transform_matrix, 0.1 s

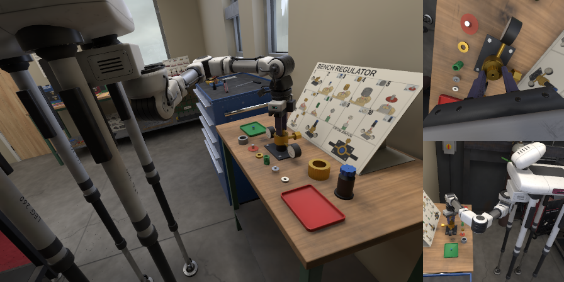R 661 -29 942, 0 0 -100, 79 61 0, 35. Base. Camera 309 -633 1282, 12 88 -46, 96 -22 -17
matrix: -0.615 0.789 0.000 0.661 0.789 0.615 0.001 -0.029 0.001 0.001 -1.000 0.942; gripper: 0.035
base: 0.000 0.000 0.000

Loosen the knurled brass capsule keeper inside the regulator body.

matrix: -0.190 0.982 0.001 0.661 0.982 0.190 0.001 -0.029 0.001 0.001 -1.000 0.942
